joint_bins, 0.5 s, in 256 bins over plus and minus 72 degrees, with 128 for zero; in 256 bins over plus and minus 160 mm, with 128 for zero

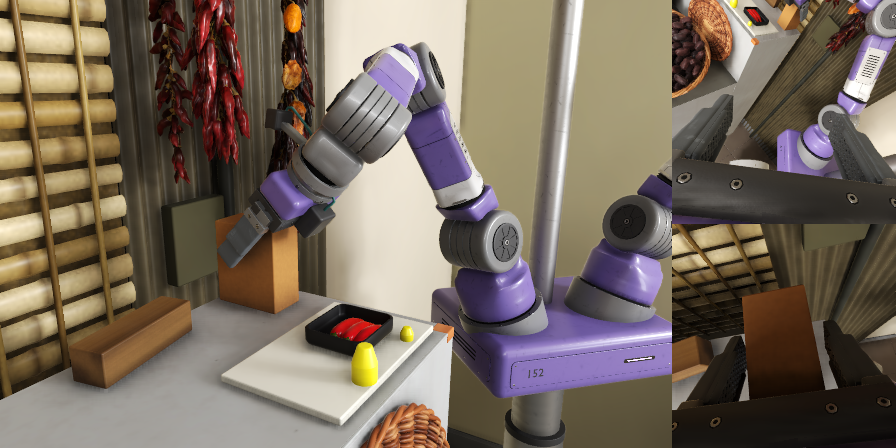R joints 67 9 38 87 115 -94 113, 231 -592 74, -50 -50 -71, -71 71 0, 74. L joints 14 17 29 77 38 94 114, 388 39 227, -25 -87 -42, -93 11 34, 94. Torso joints 400. Camera 871 -633 266, -94 22 -25, 22 97 0

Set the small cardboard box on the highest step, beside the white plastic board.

128 128 128 128 128 128 128 176 128 128 128 128 128 128 128 255 128
